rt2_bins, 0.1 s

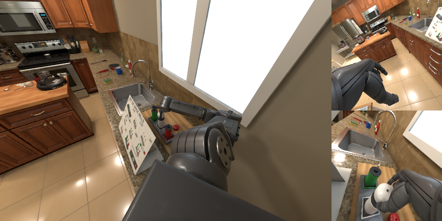R 355 -570 1085, 18 8 -98, 35 -94 -1, 28, tips 13 12 104, 13 67 105, 5 38 52, -9 35 47, -18 35 43. L 426 346 1253, -9 -24 -97, -94 34 0, 37, tips 12 -5 104, 13 -73 106, 5 -37 62, -9 -34 55, -18 -33 50. Base. Head -65 42. Camera 87 -76 1621, 32 -68 -67, -91 -42 0

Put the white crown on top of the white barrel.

0 128 128 126 128 128 128 215 128 128 128 128 128 128 128 128 128 128 128 128 128 128 128 128 128 128 128 128 128 138 128 128 128 128 128 128 128 128 128 128 128 128 128 128 128 128 128 128 128 128
